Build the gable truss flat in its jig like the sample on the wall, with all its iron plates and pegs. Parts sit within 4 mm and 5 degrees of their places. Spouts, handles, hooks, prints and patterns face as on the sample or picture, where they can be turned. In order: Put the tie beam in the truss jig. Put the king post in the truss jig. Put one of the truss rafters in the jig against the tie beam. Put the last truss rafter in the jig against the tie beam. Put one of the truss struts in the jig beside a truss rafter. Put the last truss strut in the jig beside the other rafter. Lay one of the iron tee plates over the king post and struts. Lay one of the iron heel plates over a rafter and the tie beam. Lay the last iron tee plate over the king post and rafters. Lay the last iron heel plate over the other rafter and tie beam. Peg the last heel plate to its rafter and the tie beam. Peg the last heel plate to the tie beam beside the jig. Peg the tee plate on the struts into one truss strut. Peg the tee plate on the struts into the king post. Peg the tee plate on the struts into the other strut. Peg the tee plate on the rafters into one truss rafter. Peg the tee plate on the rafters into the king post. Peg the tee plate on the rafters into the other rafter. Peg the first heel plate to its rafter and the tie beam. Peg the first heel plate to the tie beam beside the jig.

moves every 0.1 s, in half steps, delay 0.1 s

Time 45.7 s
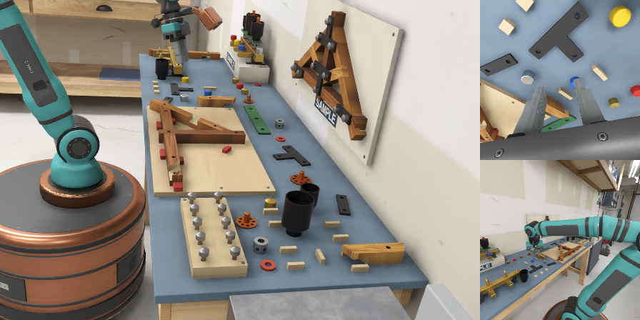C526 R463610668527595484532506594037

R495500636504482512500
R495500636506482513500
R495500636506482513500
R495498636504482512500
R495498636505480510500
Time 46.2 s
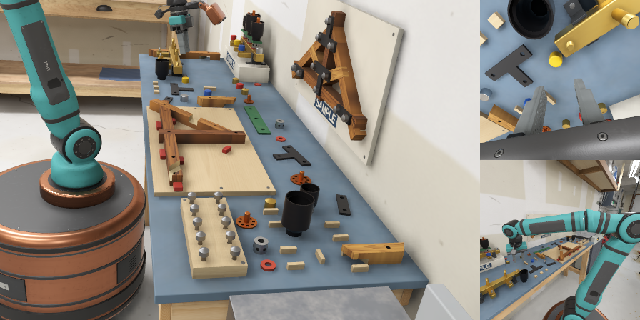C526 R462609695521597489520506598037

R494498638505480510500
R495498636504482512500
R495498636504482512500
R496500634504482512500
R496502634506482513500
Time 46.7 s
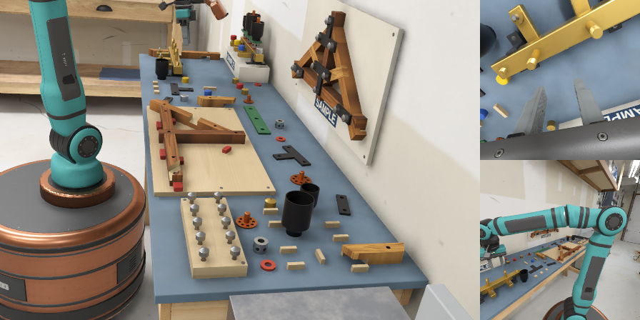C526 R461609725514599494505506600037

R496506634506482513500
R495510636504482512500
R496520632505482510500
R495534630505482510500
R496550615505484510500
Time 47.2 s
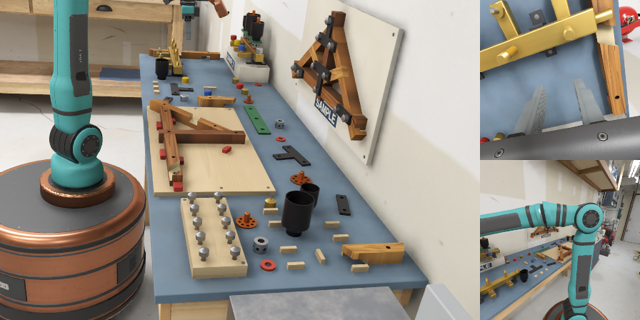C526 R460611758505600498489503599037

R498566592503488510500
R497568563502492505500
R500558532503496503500
R499536510
R500518500
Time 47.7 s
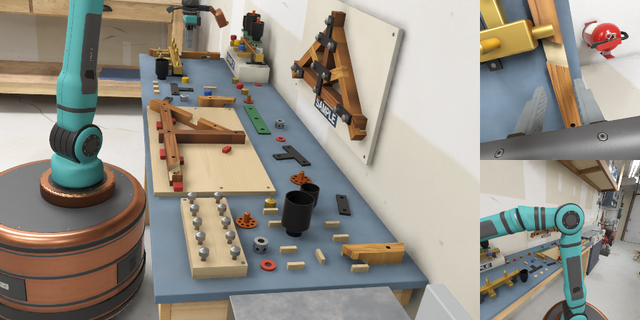C526 R459624775500600500481501598037

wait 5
R501496498
hold
hold
hold
R499508497
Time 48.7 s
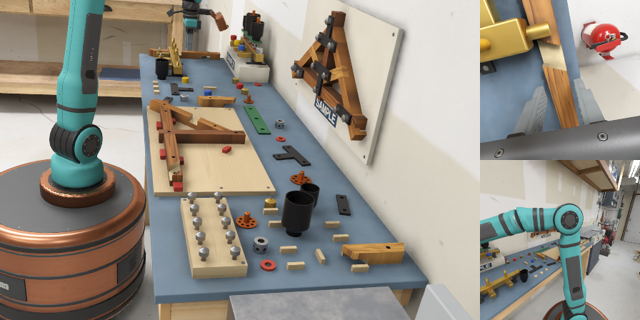C526 R459626775500600500481500598037

R497520497500498500500
R497528497
R499528497
R499518496
hold
